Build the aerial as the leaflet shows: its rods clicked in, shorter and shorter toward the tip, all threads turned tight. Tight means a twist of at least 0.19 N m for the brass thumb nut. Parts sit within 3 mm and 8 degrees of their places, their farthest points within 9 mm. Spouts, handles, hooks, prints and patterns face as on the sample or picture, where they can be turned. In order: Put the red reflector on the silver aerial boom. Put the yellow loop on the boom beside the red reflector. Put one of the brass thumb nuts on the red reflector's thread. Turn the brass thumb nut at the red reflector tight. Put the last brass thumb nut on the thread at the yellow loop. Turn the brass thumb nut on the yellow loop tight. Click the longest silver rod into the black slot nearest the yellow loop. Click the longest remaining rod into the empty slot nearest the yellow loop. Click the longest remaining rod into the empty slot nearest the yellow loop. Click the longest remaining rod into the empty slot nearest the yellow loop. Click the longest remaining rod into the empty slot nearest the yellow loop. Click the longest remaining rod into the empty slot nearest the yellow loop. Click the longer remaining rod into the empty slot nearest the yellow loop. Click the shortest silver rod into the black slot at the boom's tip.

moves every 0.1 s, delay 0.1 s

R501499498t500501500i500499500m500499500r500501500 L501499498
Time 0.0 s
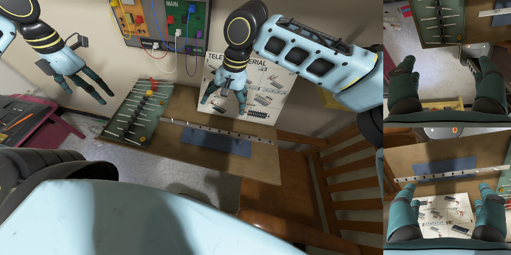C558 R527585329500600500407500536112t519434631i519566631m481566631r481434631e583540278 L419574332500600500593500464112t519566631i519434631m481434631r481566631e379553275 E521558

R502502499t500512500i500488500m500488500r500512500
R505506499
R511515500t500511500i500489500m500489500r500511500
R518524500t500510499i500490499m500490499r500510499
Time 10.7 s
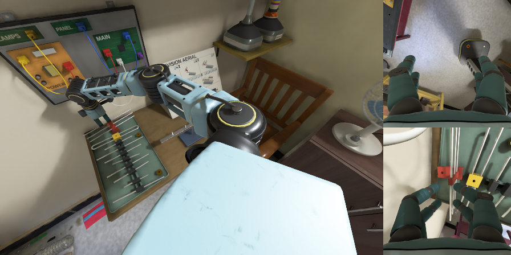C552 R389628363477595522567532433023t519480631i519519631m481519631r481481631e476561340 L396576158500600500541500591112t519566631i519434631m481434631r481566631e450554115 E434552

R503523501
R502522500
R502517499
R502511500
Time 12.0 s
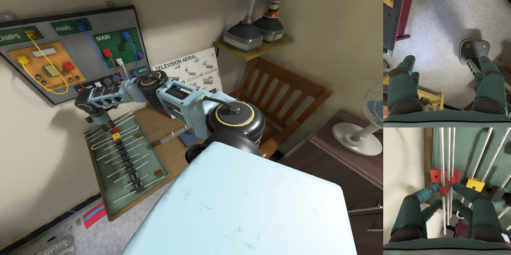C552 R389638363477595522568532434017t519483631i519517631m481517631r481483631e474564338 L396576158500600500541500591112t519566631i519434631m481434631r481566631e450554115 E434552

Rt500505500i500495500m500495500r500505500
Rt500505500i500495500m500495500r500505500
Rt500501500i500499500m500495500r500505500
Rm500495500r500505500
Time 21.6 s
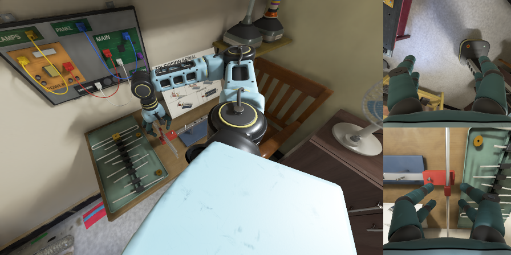C552 R464618342505600499419504442046t519469631i519531631m481530631r481470631e536553354 L396576158500600500541500591112t519566631i519434631m481434631r481566631e449554115 E434552

hold
R501494499
R501487499
R501476499
R500467500
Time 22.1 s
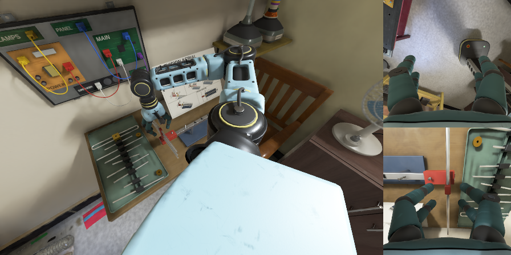C552 R464616342505600499419504442046t519469631i519531631m481530631r481470631e537553354 L396576158500600500541500591112t519566631i519434631m481434631r481566631e449554115 E434552

R497463501
R490465502501500501500
R477475505502500502500
R462487508503500503500e466495506 Le500500499
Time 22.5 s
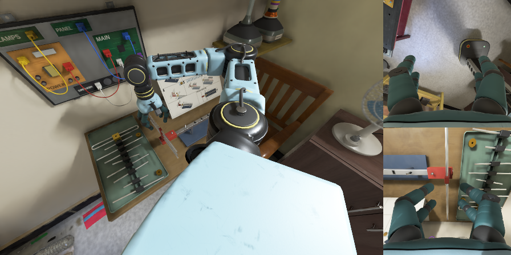C552 R462605343505600499419503442046t519469631i519531631m481530631r481470631e536551354 L396576158500600500541500591112t519566631i519434631m481434631r481566631e449554115 E434552

R447501512504501504500e453496506
R436512514506501505500
R430523516507500506500
R428530516507500507500
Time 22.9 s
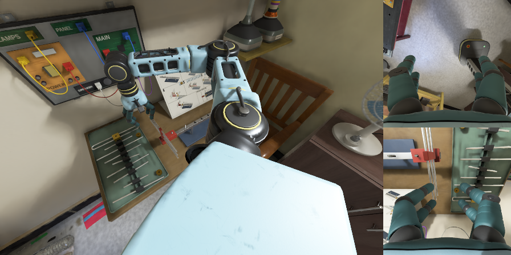C552 R446605347501600503418503443046t519469631i519531631m481530631r481470631e523550356 L396576158500600500541500591112t519566631i519434631m481434631r481566631e449554115 E434552

R428536515507500507500
R429539515506500507500e438512487
R430543515506500507500e438515482
R432545515507500507500e439517477
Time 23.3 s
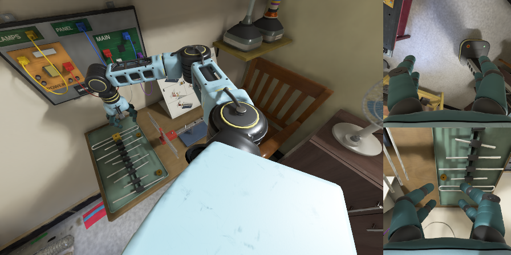C552 R423616352496599510418502443046t519469631i519531631m481530631r481470631e504553355 L396576158500600500541500591112t519566631i519434631m481434631r481566631e450555115 E434552

R437546514507500506500e442520472
R444544512506500506500
R455540510505500505500
R466536508504500505500
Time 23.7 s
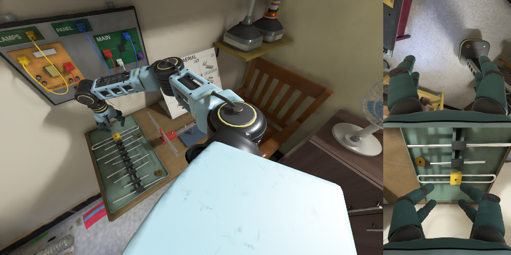C552 R404630356491598515418501443046t519469631i519531631m481530631r481470631e486559347 L396576158500600500541500591112t519566631i519434631m481434631r481566631e450555115 E434552

R478528505
R487521503
R494513502
hold
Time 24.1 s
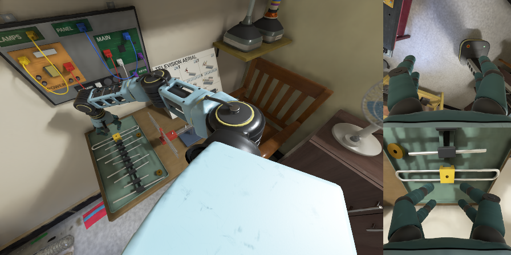C552 R396639358488598518418500443046t519469631i519531631m481530631r481470631e476564339 L396576158500600500541500591112t519566631i519434631m481434631r481566631e450555115 E434552

hold
hold
hold
hold
R502504501
